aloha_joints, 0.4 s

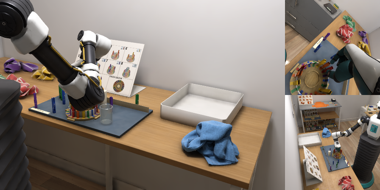R joints 17 32 106 67 -95 -46, 452 -271 143, 1 4 -100, 42 91 4, 9, tips 15 29 124, 15 64 125, 6 43 75, -10 40 66, -21 39 60. Torso joints 461. Base. Camera -810 -501 586, 93 -4 -36, -3 -100 3
[0.299, 0.552, 1.845, 1.176, -1.657, -0.796, 0.10, 0.015, 0.029, 0.124, 0.015, 0.064, 0.125, 0.006, 0.043, 0.075, -0.010, 0.040, 0.066, -0.021, 0.039, 0.060, 0.461, 0.000, 0.000, 0.000]

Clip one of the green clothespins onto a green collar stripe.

[0.355, 0.452, 1.818, 1.052, -1.701, -0.793, 0.04, 0.016, 0.033, 0.124, 0.016, 0.060, 0.125, 0.006, 0.043, 0.074, -0.010, 0.040, 0.066, -0.021, 0.039, 0.060, 0.461, 0.000, 0.000, 0.000]
